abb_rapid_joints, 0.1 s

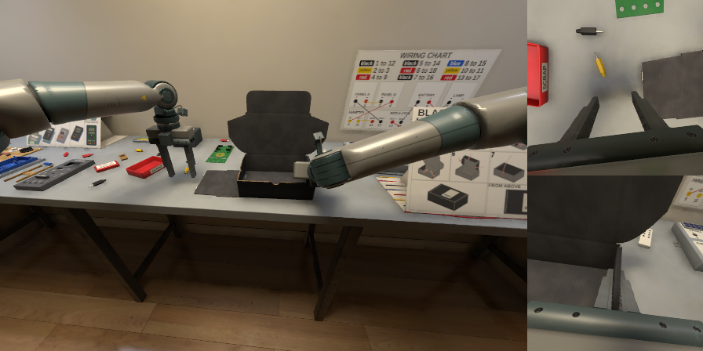R joints 122 32 -123 125 43 -73 111, 692 -158 32, 84 -5 -54, -7 -100 0, 9. L joints 119 37 -114 80 -67 88 -145, 681 292 36, 0 0 -100, -5 -100 0, 68. Torso joints 466. Base. Head 0 32. Camera 142 1 364, 85 0 -53, 0 -100 0
T_ROB_R: MoveAbsJ [121.8,31.8,-123.0,125.5,43.3,-72.9,111.3], vmax, fine, tool0;
T_ROB_R: g_MoveTo 9.3;
T_ROB_L: MoveAbsJ [118.5,36.9,-114.1,79.6,-67.0,88.5,-145.1], vmax, fine, tool0;
T_ROB_L: g_MoveTo 68.4;
Set_torso [466.5];
Set_base [0.0,0.0,0.0];
Set_head [0.0,31.9];

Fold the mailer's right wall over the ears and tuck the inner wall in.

T_ROB_R: MoveAbsJ [118.3,30.8,-124.7,127.4,33.3,-78.1,117.0], vmax, fine, tool0;
T_ROB_R: g_MoveTo 8.4;
T_ROB_L: MoveAbsJ [118.4,36.7,-114.1,79.1,-66.9,88.6,-145.3], vmax, fine, tool0;
Set_torso [465.6];
Set_base [0.1,0.0,0.0];
